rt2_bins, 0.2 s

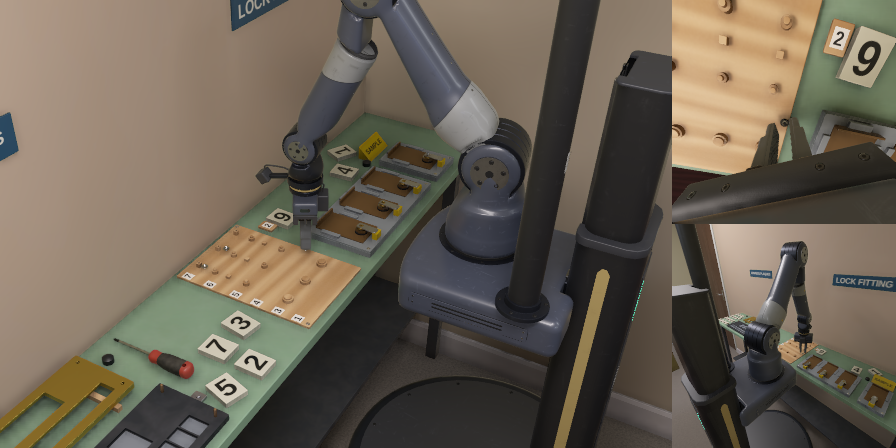R 407 54 29, -1 0 -100, 48 -88 0, 18. Base. Camera -260 1253 1008, 37 -74 -57, -89 -46 2

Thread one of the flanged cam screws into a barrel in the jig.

0 128 128 122 128 128 128 213 128 128 128
